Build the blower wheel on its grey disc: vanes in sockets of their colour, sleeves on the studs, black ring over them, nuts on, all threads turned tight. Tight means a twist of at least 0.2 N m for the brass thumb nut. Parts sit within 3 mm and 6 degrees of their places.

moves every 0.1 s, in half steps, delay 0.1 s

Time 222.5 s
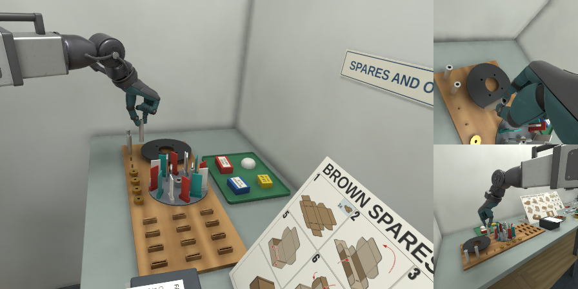C525 R452580448497600497564505577000t515537622i516560622m507532571r492528565l483531557e421529408

R596480454
R591486454499500502500
R583492458
R572496464
R560498472498502499500
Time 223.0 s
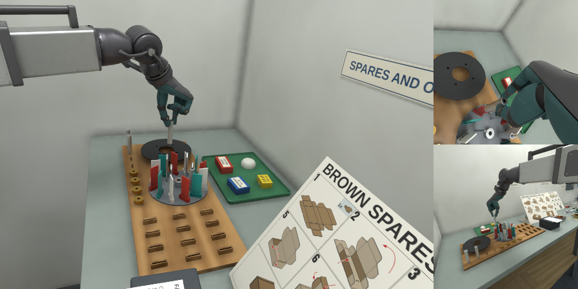C525 R474575437495600496564506576000t515537622i516560622m507533570r492529564l483531557e443524400

R545500479
R532502485
R516502491
hold
hold
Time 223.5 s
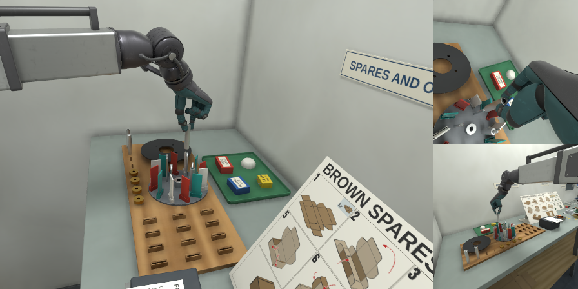C525 R486575431495600495565507576000t515537622i516560622m507533570r492529564l483531557e452524397

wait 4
R500500500
hold
hold
hold
R503502499503500499500
R503506497506500496500
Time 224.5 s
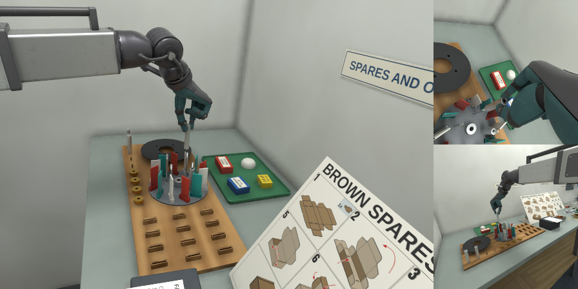C525 R486575431495600495565507576000t515537622i516560622m507533570r492529564l483531557e452524397

R503510497506500496500
R501510498
R503510499
R503512499
R503512499
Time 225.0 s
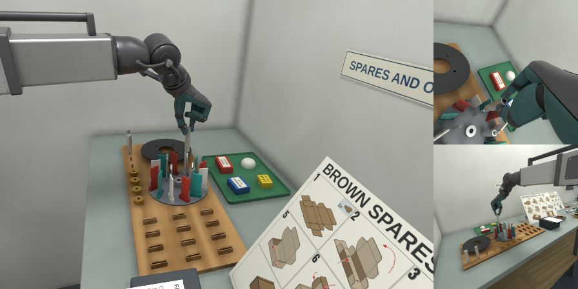C525 R486577431498600498565503576000t515537622i516560622m507533570r492529564l483531557e451527395

R501512498
R501508498
hold
R502502501
hold
